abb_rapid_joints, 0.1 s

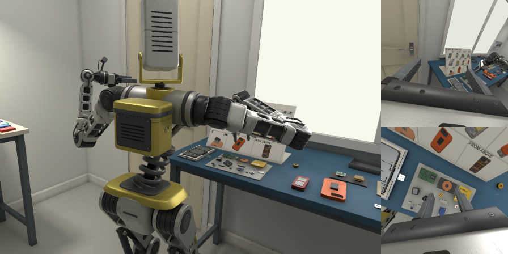R joints 59 57 -52 130 -115 100 31, 405 -219 127, 34 0 -94, 49 -85 18, 50. L joints 7 41 63 130 -70 87 -13, 318 342 361, 77 -64 -7, -64 -77 -1, 110. Torso joints 409. Base. Camera -806 -523 500, 87 41 -26, 44 -90 4
T_ROB_R: MoveAbsJ [59.0,56.8,-52.3,130.1,-114.5,100.0,30.7], vmax, fine, tool0;
T_ROB_R: g_MoveTo 50.3;
T_ROB_L: MoveAbsJ [6.6,40.9,62.9,130.5,-70.0,86.6,-13.3], vmax, fine, tool0;
T_ROB_L: g_MoveTo 110.0;
Set_torso [408.5];
Set_base [0.0,0.0,0.0];

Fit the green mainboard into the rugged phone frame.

T_ROB_R: MoveAbsJ [59.5,53.5,-56.3,128.6,-118.7,97.6,17.4], vmax, fine, tool0;
T_ROB_L: MoveAbsJ [6.6,40.8,62.8,130.4,-70.0,86.6,-13.4], vmax, fine, tool0;
Set_base [-0.1,0.0,0.0];
